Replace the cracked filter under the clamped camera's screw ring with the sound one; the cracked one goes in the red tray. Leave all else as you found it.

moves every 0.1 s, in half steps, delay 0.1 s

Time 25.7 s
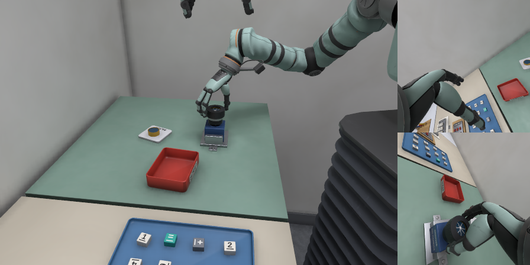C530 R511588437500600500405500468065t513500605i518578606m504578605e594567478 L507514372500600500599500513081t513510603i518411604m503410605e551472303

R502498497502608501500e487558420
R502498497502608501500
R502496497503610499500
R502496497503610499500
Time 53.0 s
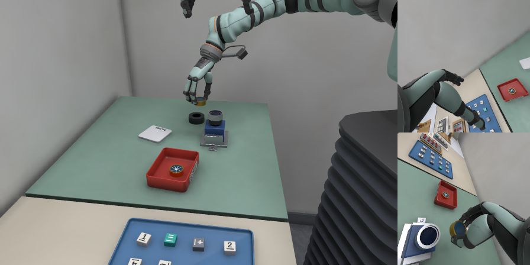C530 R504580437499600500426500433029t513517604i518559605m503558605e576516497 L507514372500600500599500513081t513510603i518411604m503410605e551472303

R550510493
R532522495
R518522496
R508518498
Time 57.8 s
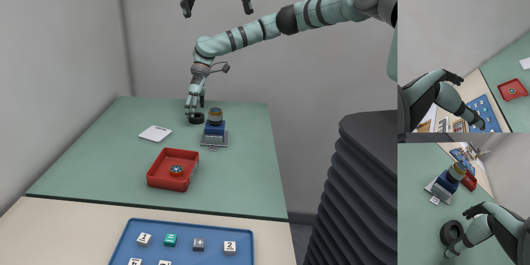C530 R498602467499600500458500409077t512494605i518584606m504584606e574534493 L507514372500600500599500513081t513510603i518411604m503410605e551472303

R501498498t500502500i500499500m500498500
R501508498t500508500i500493500m500492500
R499518497t500511500i500490500m500489500
R501522498t500510499i500491499m500489499
R502520497t500509499i500491499m500488499
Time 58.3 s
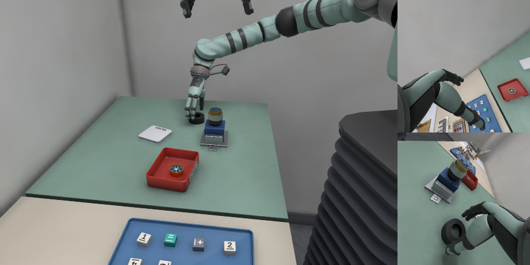C530 R497606467500600500458500409060t513503605i518575606m504576606e573537491 L507514372500600500599500513081t513510603i518411604m503410605e551472303

R504512497t500510500i500490500m500490500
R503504499t500505500i500495500m500495500
Ri500499500m499500500
Rt501511499i499496499m500499499
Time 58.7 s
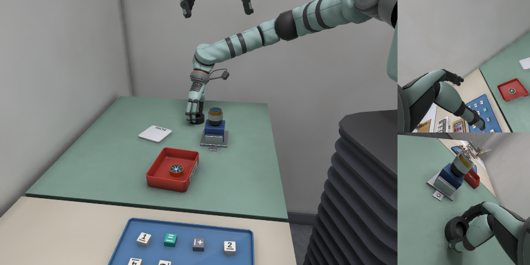C530 R497608467499600500458500409049t512507604i518569606m504568605e573539491 L507514372500600500599500513081t513510603i518411604m503410605e551472303

Rt501517498i499491499m500496499
Rt501518498i499489499m500494499
Ri500488499m500493499
R504496497t501517498
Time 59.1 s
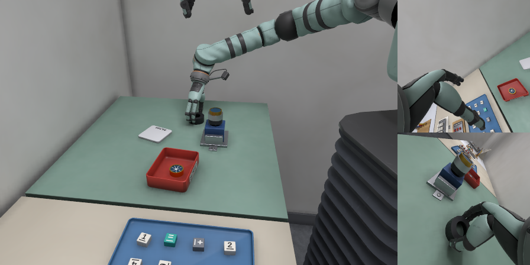C530 R497608467499600500458500409047t513509604i518569605m503569605e573539491 L507514372500600500599500513081t513510603i518411604m503410605e551472303

R504484497
R501468498500498500500
R501446498500486500500
R503430499500470500500
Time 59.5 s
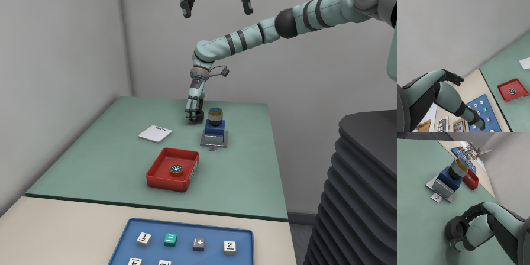C530 R497602467499600500462500408047t513509604i518569605m503569605e573535492 L507514373500600500599500513081t513510603i518411604m503410605e551472303

R504426497500454500500e469468494
R504428493500442500500
R507434488501436498500
R510444483501434498500
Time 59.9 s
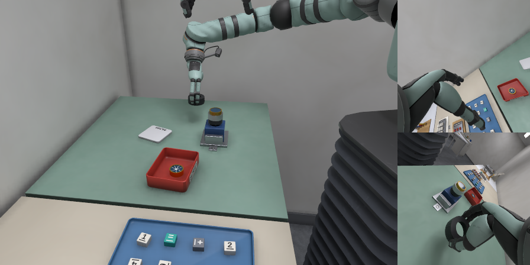C530 R498587466499600500502500400047t513509604i518569605m503569605e566529490 L507514372500600500599500513081t513510603i518411604m503410605e551472303

R514454476500434500500
R518460467500434500500
R521468459501434498500
R525476450501434498500
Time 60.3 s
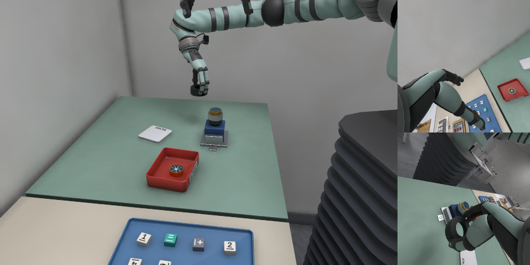C530 R501579460499600500550500414047t513509604i518569605m503569605e558526485 L507514372500600500599500513081t513510603i518411604m503410605e551472303

R532482438500434500500
R534486430500434500500
R533488432501436498500
R532492438499436497500
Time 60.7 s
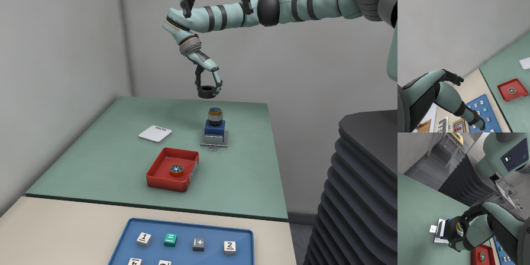C530 R507577446499600500586501449047t513509604i518569605m503569605e553526481 L507514372500600500599500513081t513510603i518411604m503410605e551472303

R527502447498440499500
R520514461500450500500e474496472
R513524477500466500500
R508530490500484500500
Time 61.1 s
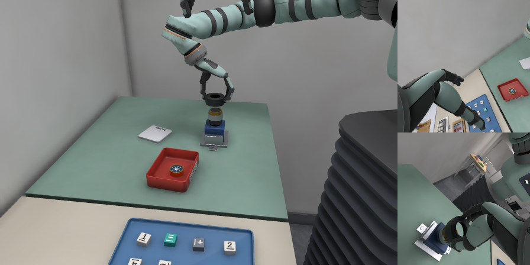C530 R511580437500600500599500485047t513509604i518569605m503569605e548526476 L507514372500600500599500513081t513510603i518411604m503410605e551472303

R505528496
R504516497500500500500
R504506497t500518498i499489499m501494499
hold
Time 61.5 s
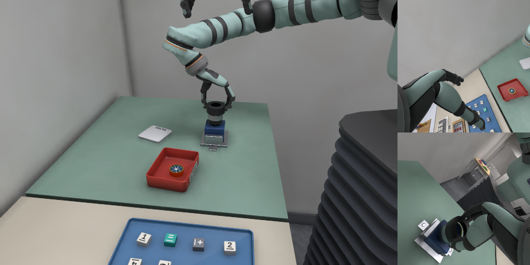C530 R512585436500600500599500487047t513509604i518569605m503569605e548529475 L507514373500600500599500513081t513510603i518411604m503410605e551472303

R503496499
hold
hold
R502498501
R501500503
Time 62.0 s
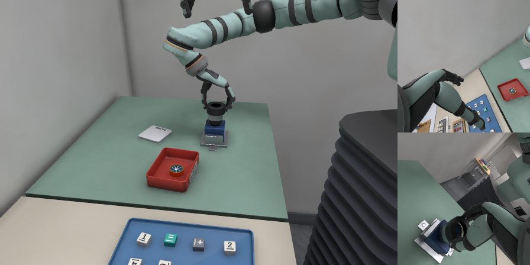C530 R512585437500600500599500487047t512509604i518569605m504569605e548529475 L507514372500600500599500513081t513510603i518411604m503410605e551472303

R502502501
R503504499
R503504499
R501504498
